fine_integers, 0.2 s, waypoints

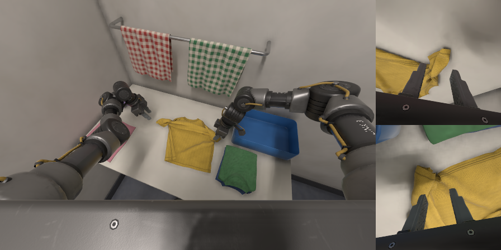R 506 -159 91, 4 20 -98, -93 37 4, 38. L 630 230 116, 5 -37 -93, 99 15 0, 42. Base. Head 0 56. Camera 121 -1 759, 56 0 -83, 0 -100 0
50603,-15887,9085,-16758,24716,2243,3813,62983,23042,11564,18469,21432,-3636,4198,0,0,0,7,9766

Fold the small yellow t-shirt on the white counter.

49744,-15872,9071,-18543,23591,2113,3813,62805,23132,12048,18616,21408,-3569,4198,0,1,-1,0,9767
